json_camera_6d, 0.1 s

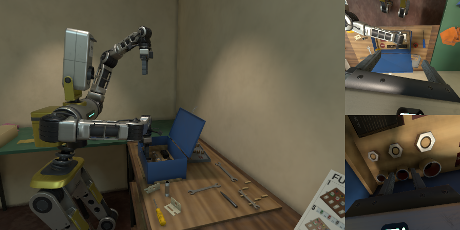R -157 235 1191, -2 98 22, 29 21 -93, 44. L -153 -238 1109, -2 98 22, -6 -22 97, 110. Base. Camera 549, 2 -98 -22
{"right": {"position": [-0.157, 0.235, 1.191], "rotation": [0.956, -0.050, 0.289, 0.293, 0.214, -0.932], "gripper": 0.044}, "left": {"position": [-0.153, -0.238, 1.109], "rotation": [-0.998, -0.005, -0.063, -0.061, -0.219, 0.974], "gripper": 0.110}, "base": [0.000, 0.000, 0.000]}

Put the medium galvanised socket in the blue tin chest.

{"right": {"position": [-0.157, 0.234, 1.191], "rotation": [0.956, -0.051, 0.288, 0.292, 0.214, -0.932], "gripper": 0.048}, "left": {"position": [-0.153, -0.238, 1.109], "rotation": [-0.998, -0.005, -0.063, -0.061, -0.219, 0.974], "gripper": 0.110}, "base": [0.000, 0.000, 0.000]}
